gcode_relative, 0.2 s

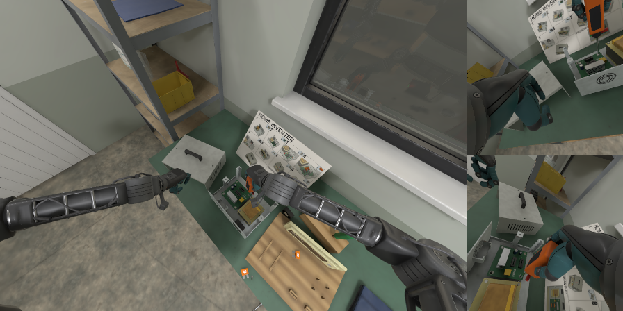R 477 -16 204, 2 0 -100, 82 58 2, 36, tips 19 22 124, 21 72 126, 4 72 126, -13 63 121. L 415 276 172, 0 1 -100, -94 35 0, 6, tips 18 -32 106, 18 -62 108, 7 -43 74, -10 -40 66. Base. Head 11 59. Camera 226 13 827, 51 10 -86, 20 -98 0

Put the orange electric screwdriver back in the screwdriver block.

T1 G91 G1 X0.0 Y0.0 Z0.0 A0.0 B0.0 C0.0 S20.1
T2 G91 G1 X0.0 Y0.0 Z0.0 A0.0 B0.0 C0.0 S6.0
